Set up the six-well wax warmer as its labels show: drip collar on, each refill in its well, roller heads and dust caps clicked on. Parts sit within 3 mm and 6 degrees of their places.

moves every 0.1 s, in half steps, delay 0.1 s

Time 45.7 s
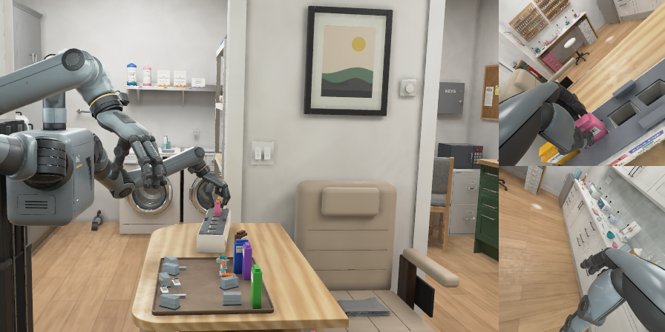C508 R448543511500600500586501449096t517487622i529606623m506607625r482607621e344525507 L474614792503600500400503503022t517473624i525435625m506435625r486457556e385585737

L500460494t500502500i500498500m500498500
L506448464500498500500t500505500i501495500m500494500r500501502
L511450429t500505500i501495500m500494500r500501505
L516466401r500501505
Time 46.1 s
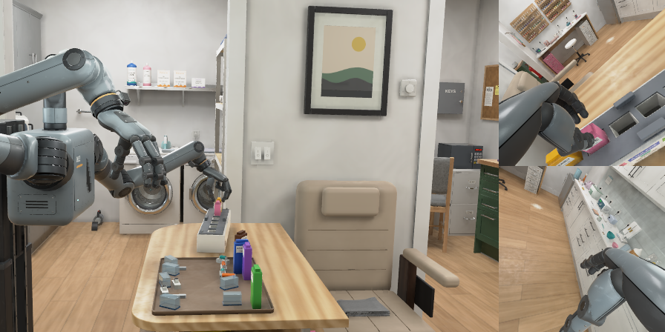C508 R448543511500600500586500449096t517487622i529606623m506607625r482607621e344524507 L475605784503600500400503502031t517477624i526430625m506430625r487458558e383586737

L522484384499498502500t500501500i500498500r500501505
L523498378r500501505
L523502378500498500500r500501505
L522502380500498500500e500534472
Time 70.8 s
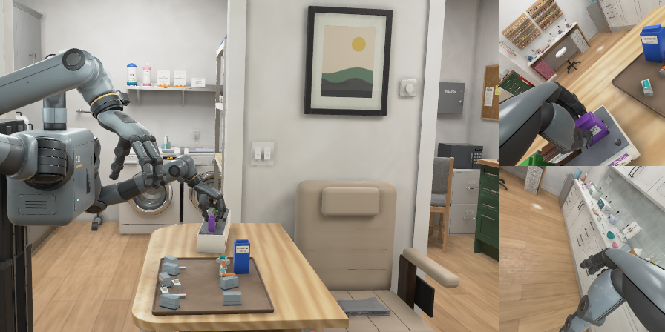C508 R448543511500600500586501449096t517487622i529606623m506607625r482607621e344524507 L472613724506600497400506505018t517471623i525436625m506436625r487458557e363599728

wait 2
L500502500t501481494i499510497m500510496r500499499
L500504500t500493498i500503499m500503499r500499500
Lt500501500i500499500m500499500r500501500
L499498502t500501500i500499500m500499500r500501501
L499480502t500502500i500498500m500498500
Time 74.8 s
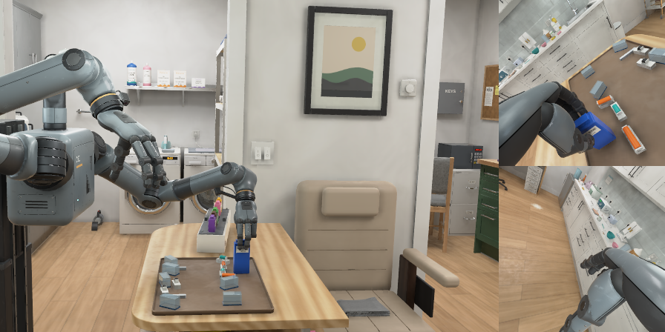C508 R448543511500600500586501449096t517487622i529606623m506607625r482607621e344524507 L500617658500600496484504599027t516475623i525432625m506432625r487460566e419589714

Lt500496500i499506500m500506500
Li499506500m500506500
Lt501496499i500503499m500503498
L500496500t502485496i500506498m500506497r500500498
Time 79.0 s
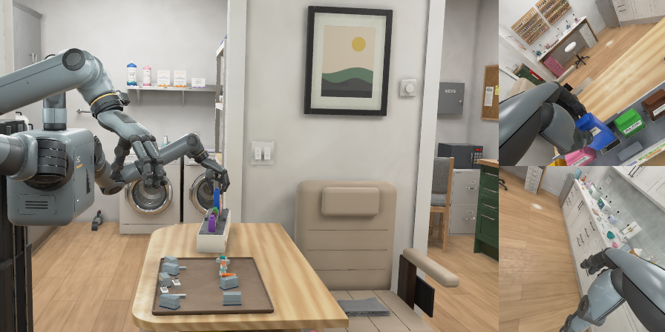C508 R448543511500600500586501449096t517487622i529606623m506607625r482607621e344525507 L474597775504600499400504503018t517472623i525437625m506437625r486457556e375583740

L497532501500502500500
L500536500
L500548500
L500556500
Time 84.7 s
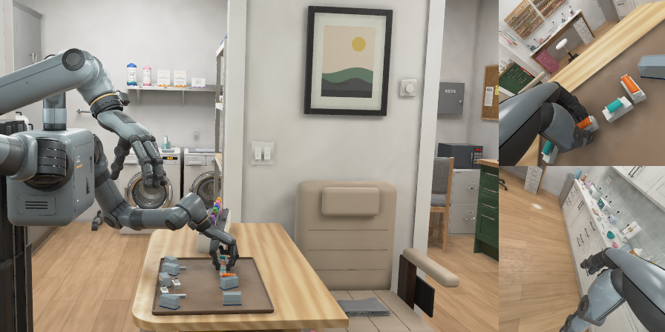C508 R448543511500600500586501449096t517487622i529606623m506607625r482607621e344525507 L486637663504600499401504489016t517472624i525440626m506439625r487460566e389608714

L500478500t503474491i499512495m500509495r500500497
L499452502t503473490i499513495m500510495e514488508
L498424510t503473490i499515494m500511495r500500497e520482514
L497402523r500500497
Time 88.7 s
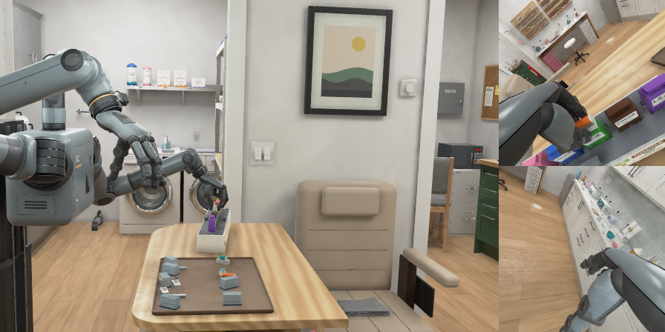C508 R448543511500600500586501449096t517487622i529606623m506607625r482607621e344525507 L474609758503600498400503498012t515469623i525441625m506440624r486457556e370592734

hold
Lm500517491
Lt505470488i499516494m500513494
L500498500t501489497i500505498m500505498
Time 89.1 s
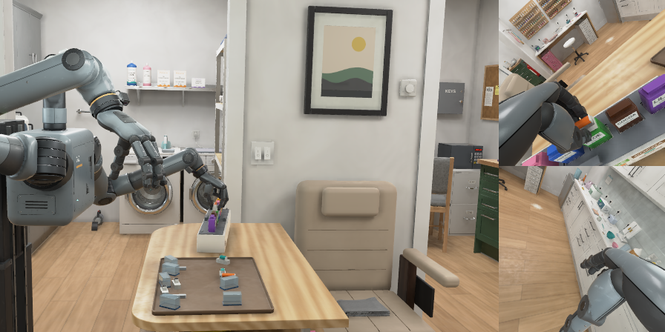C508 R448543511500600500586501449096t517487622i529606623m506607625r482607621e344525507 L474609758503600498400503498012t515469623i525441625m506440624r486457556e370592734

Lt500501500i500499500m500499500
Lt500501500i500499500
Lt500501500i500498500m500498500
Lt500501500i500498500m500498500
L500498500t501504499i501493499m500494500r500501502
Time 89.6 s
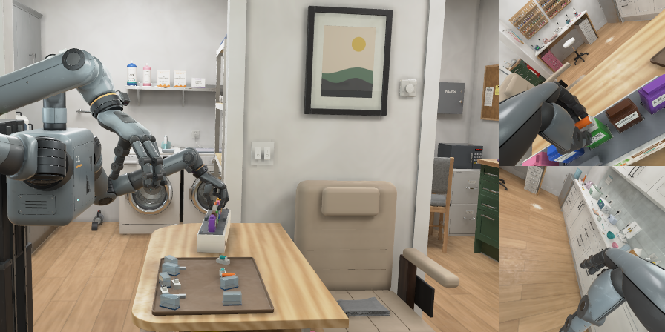C508 R448543511500600500586501449096t517487622i529606623m506607625r482607621e344524507 L474609758502600498400502498017t515472624i525439625m506438624r486457556e369592735

L499498502t501505499i501492499m500493500r500502505
L497498501503504499500t502503500i501494500m500495501r500503506
L496498500503506499500t501500500r500502507
L496496500503504499500r500501505
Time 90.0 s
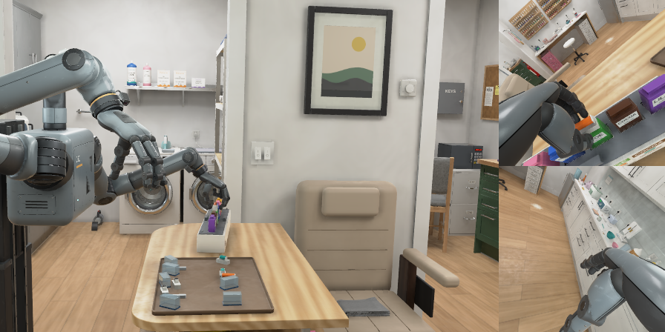C508 R448543511500600500586501449096t517487622i529606623m506607625r482607621e344524507 L473608758503600499400503500028t516476623i526431625m506431625r487459561e369592735

Lr500500504
hold
Lt500500501
hold
hold
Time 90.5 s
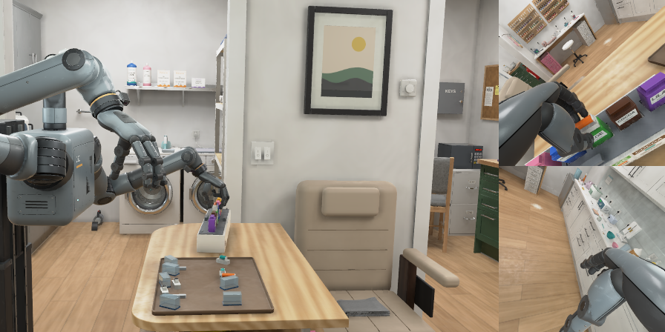C508 R448543511500600500586501449096t517487622i529606623m506607625r482607621e344524507 L473608758503600500400503501028t516475624i526431625m506431625r487460566e369591735

hold
Lt500494500i499506500m500506500
L500498500
Lt500494500i499506500m500506500
L500500500t500494500i499506500m500506500
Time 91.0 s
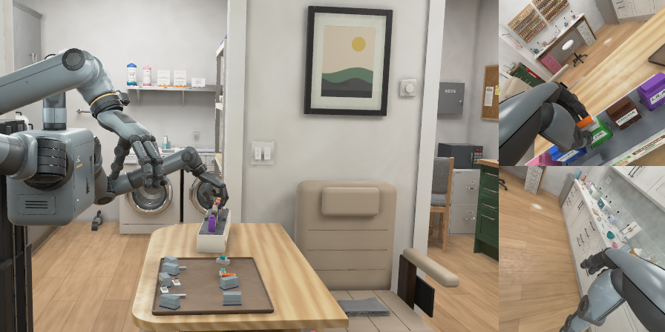C508 R448543511500600500586501449096t517487622i529606623m506607625r482607621e344524507 L473608758503600500400503501017t516470624i525437625m506437625r487460566e369591735

Lt500499500i499506500m500501500
Lt501492498i500504499m500504498
L499514502t503477491i499510495m500511494r500500498
L499526502t505464483i499517492m500517491r500500497
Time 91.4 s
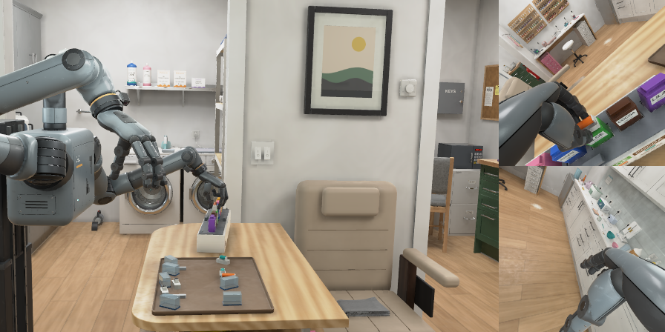C508 R448543511500600500586501449096t517487622i529606623m506607625r482607621e344524507 L473608758504600500400504501013t516469624i525439625m506439624r487460566e369592735

L499532502t505462481i498519492m500518491
L499540502r500500497
L500538500r500500497
L499534502
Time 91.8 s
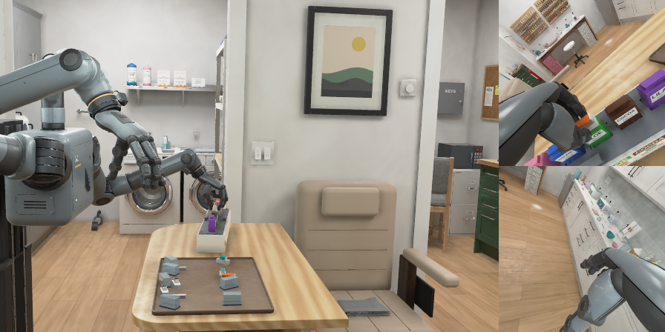C508 R447543510500600501586500449096t517487622i529606623m506607625r482607621e344524507 L473609758505600501400505501012t516467623i525439624m506439624r487460562e368592734

L501516503r500500497
L501500503
L501496503
Lr500499498
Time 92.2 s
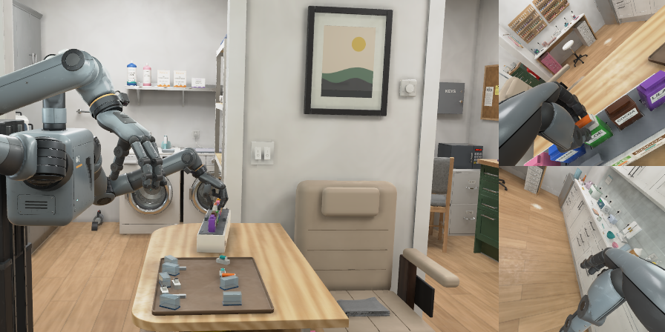C508 R448543511499600500586501449096t517487622i529606623m506607625r482607621e344525507 L473609758503600500400503501012t516467623i525439624m506438624r487460559e369592735

hold
hold
Lr500499499
L500500500t504472488i499515494m500514493
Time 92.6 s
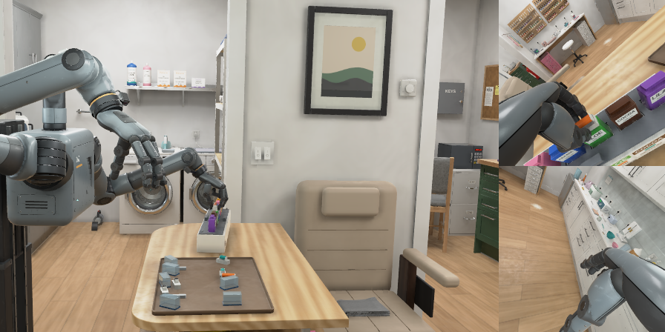C508 R448543511500600500586501449096t517487622i529606623m506607625r482607621e344525507 L473609758503600500400503501012t516467623i525439624m506438624r487459558e369592735

Lt501490497i500505498m500505498
Lt500501500i500499500m500499500r500501501
Lt500501500m500499500
L500496500t500501500i500498500m500498500
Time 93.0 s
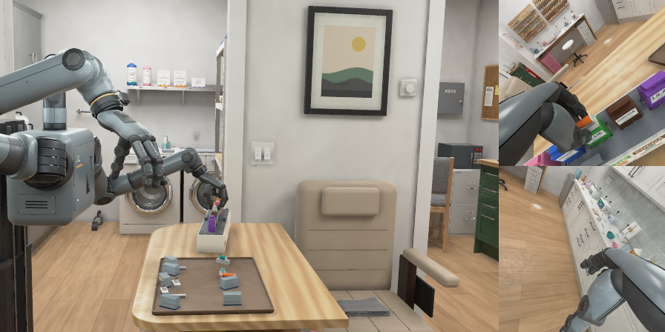C508 R448543511500600500586501449096t517487622i529606623m506607625r482607621e344524507 L473609758503600500400503501016t516470623i525437624m506437625r487459558e369592735

L500478500t500501500i500498500m500498500
L500458494t500505500i501494500m500495500r500500501
L504454463t501506500m500495500r500501504
L508460426r500501506
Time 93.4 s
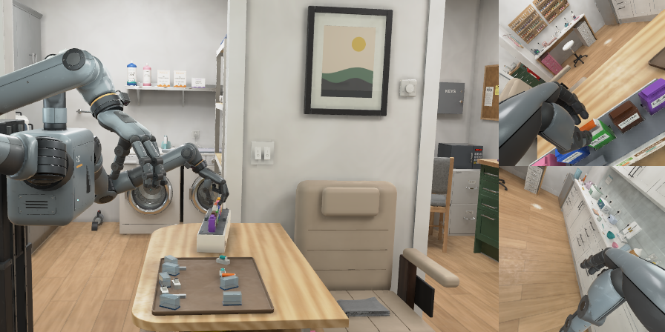C508 R448543511500600500586501449096t517487622i529606623m506607625r482607621e344524507 L473602755503600500400503501025t516473623i525432624m506432625r487459559e370590736

L511478397500498500500t501502500r500501506
L515498381500496500500r500500504
L515510377r500500503
L514514379500498500500
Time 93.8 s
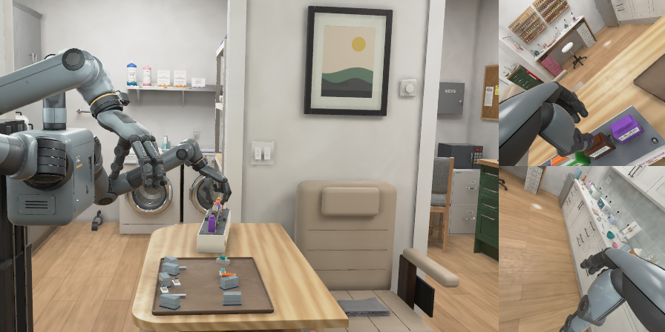C508 R448543511499600500586501449096t517487622i529606623m506607625r482607621e344524507 L476600730504600500400504499028t516476623i526431625m506431625r487460566e371593734

L514518379499496502500
L515518377
L515516377500498500500
L514516379
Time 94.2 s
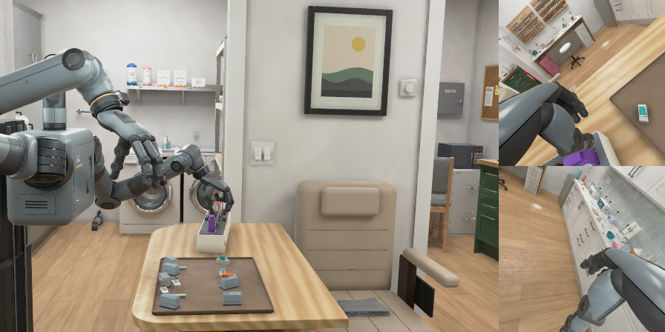C508 R448543511500600500586500449096t517487622i529606623m506607625r482607621e344524507 L479603703503600500400503496028t517476623i526431625m506431625r487460567e379596731

L514516379501498498500
L514518379501496498500
L515520377
L514524379500498500500
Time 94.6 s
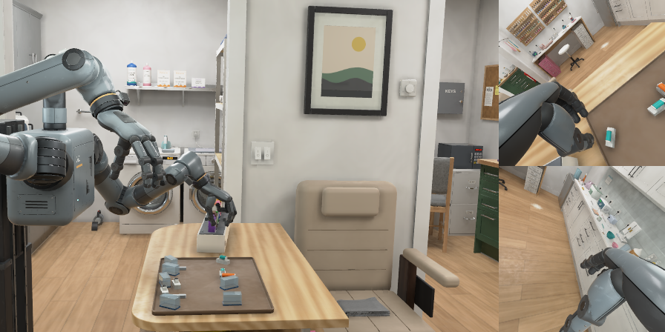C508 R448543511500600500586500449096t517487622i529606623m506607625r482607621e344524507 L483607676504600500400504494028t517476623i526431625m506431625r487460567e392600723

L512534382
L512546389498498499500
L510562409
L507574434
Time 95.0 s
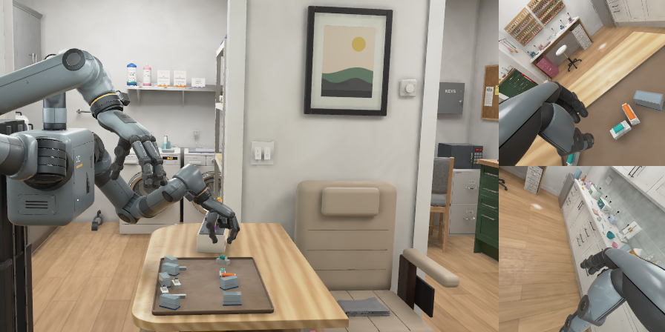C508 R448543510500600500586501449096t517487622i529606623m506607625r482607621e344524507 L485617651504600500400504493028t517476623i526431625m506431625r487460567e402604711

L504566463
L501550486500500500500
L499528497
hold
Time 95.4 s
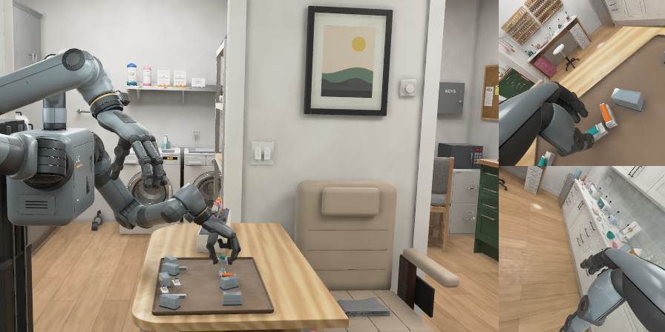C508 R448543511500600500586501449096t517487622i529606623m506607625r482607621e344524507 L486628646504600500400504493028t517476623i526431625m506431625r487460567e401607708

hold
hold
L502518501498500499500
L503536503
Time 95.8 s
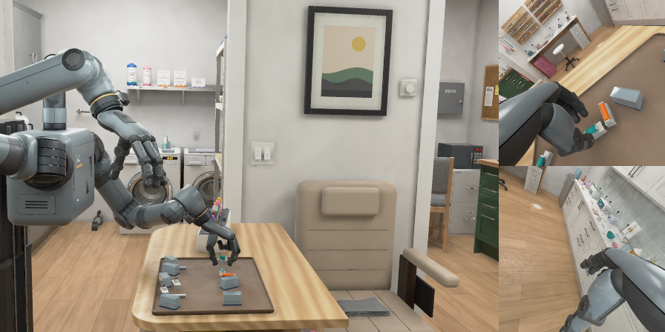C508 R448543511500600500586501449096t517487622i529606623m506607625r482607621e344524507 L486629646504600499400504493028t517476623i526431625m506431625r487460567e400607708

L501542503498500499500
L499538502
L500524500
hold
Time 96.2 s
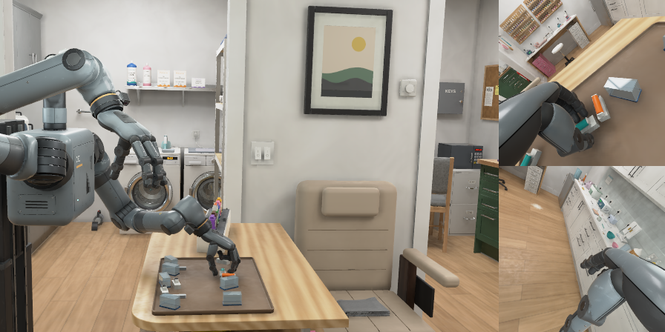C508 R448543511500600500586501449096t517487622i529606623m506607625r482607621e344524507 L486637646504600498400504493029t516476623i526431625m506431625r487460567e397608708

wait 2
L500502500t501497500i500502500m500503500
Lt501495500i500505500m500505500
Lm500505500
Lt501495500i500505500m500506500
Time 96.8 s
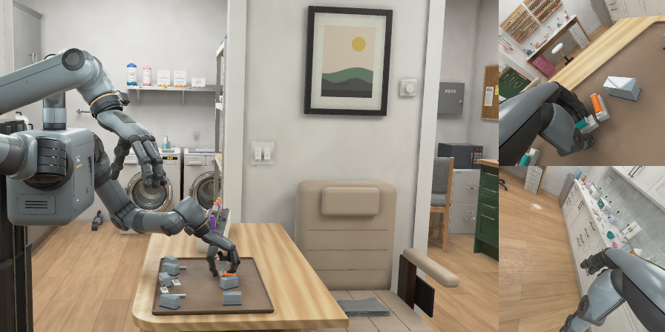C508 R447543511500600500586500449096t517487622i529606623m506607625r482607621e344524507 L486637646504600498400504493024t516475624i525434625m506434625r487460567e397608708

Lt501494500i500505500m500506500
Li500505500m500506500
Lt501493500i500505500m500506500
L502500501t501492499i500505500m500506500
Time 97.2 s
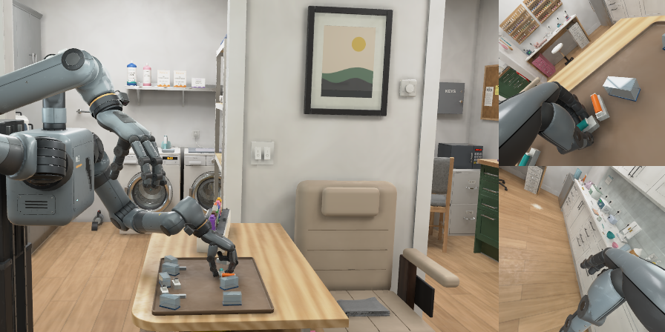C508 R447543511500600500586500449096t517487622i529606623m506607625r482607621e344524507 L486637646504600498400504493017t516474624i525439625m506441625r487460567e397608708

L502482501t501492498i500502499m500503498
L503458503t502483495i500506497m500506496r500499498
L498430516t503474491i499511495m500511493r500500497e516486515
L492414536500502500500t503472489i499513495m500513493e512480529
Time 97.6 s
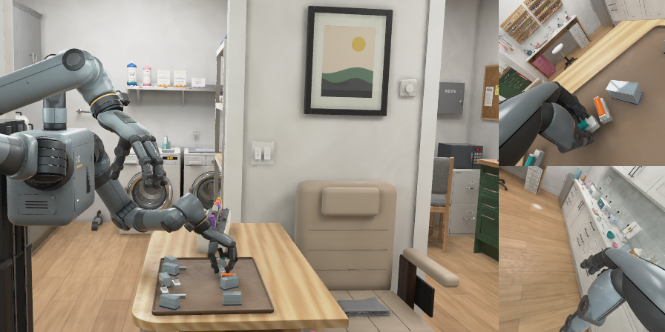C508 R448543511499600500586501449096t517487622i529606623m506607625r482607621e344525507 L486630647504600498400504493013t517471624i525440624m506442625r487460566e399607710

L491418567t503473490i499514495r500500497e494478543
L487432592500502500500r500500497e472476554
L485446608500504500500r500500497
L485456614
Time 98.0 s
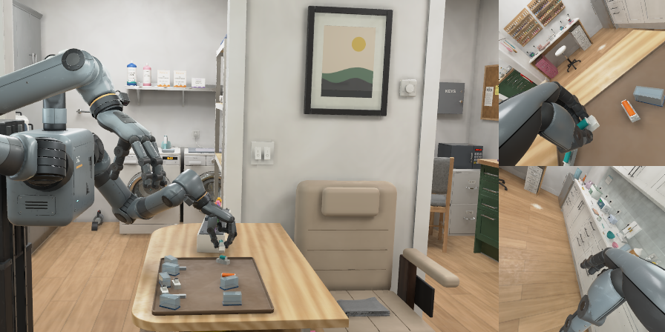C508 R448543511499600500586501449096t517487622i529606623m506607625r482607621e344525507 L484614663505600498400505494012t517470624i525440624m506442624r487460562e394601721

L484464616499504502500r500500497
L482468616
L484470616500504500500
L483470618r500499498
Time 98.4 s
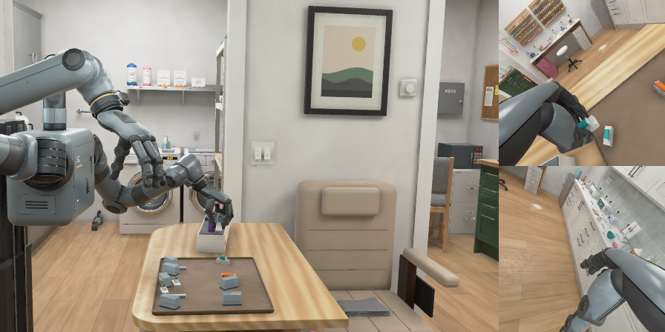C508 R448543511500600500586501449096t517487622i529606623m506607625r482607621e344525507 L480606689504600498400504497012t517470624i525440624m506442624r487460559e380596731

L483470618500502500500
L483472618500504500500
L485474619t502473490r500498499
L486480617501502498500
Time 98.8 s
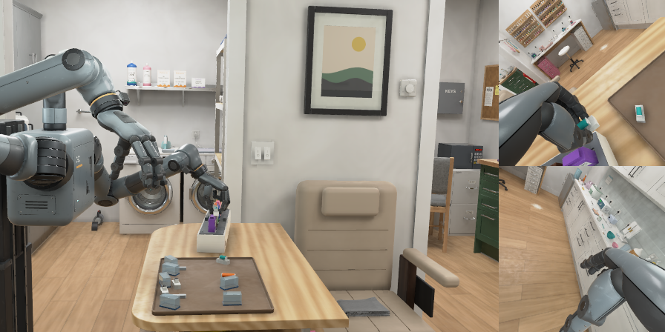C508 R448543511500600500586501449096t517487622i529606623m506607625r482607621e344525507 L476600716504600498400504500012t517470624i525440624m506442624r487459557e370591735

L484494610501504498500
L486508595
L492522564
L496530533502500501500
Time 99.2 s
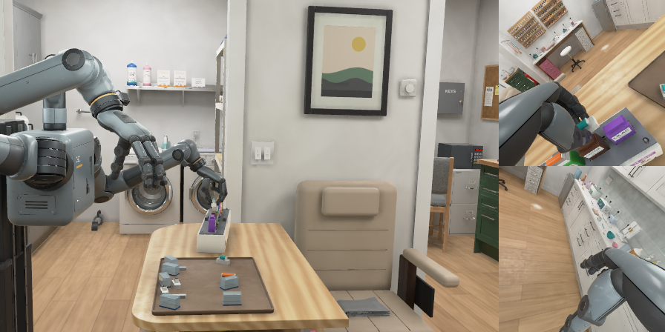C508 R448543511500600500586501449096t517487622i529606623m506607625r482607621e344525507 L473600738505600498400505502012t515470624i525441624m506442625r486457556e366590736

L499520513
hold
L500502500
hold
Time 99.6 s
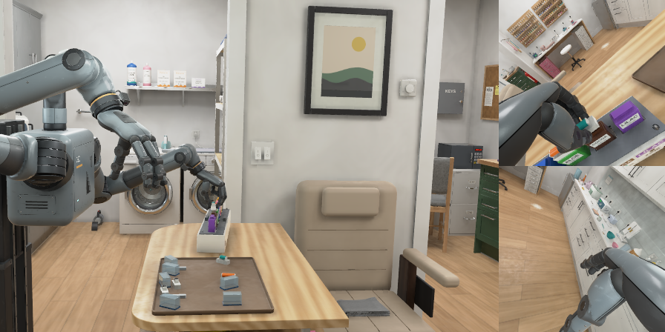C508 R448543511500600500586501449096t517487622i529606623m506607625r482607621e344525507 L473604741505600499400505502012t515470624i525441624m506442625r486457556e365591735

hold
hold
L501506498499502502500t506464484i499518493m500518491
L501514498501502503500t506462482i498519492m500519490
L501514498
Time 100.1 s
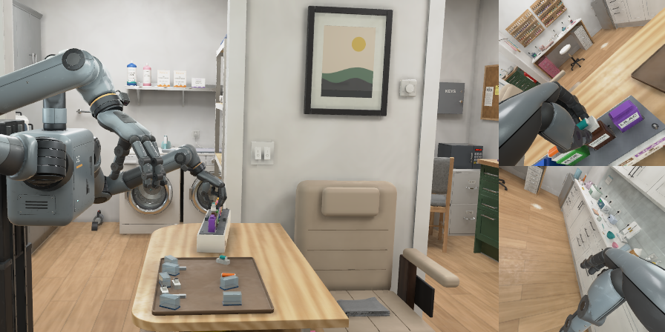C508 R448543511500600500586501449096t517487622i529606623m506607625r482607621e344525507 L473605741504600499400504503012t516470624i525441624m506442625r486457556e365591735

L500514500i498520491m500520489
L500520500
L500528500
L500538500
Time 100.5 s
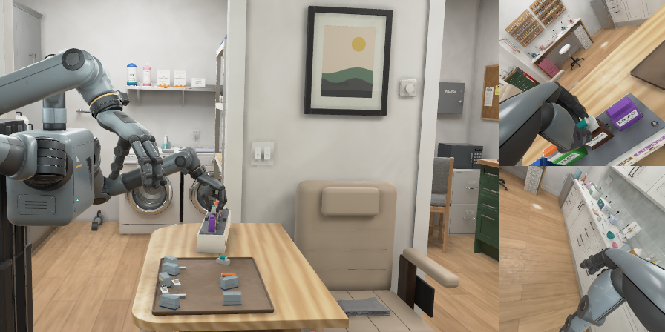C508 R447543510500600500586500449096t517487622i529606623m506607625r482607621e344525507 L473607741505600500400505503012t515470623i525441624m506442624r486457556e365592734

L499546502
L499544502t507461481i498518492m500519490
L499534502
L499516502
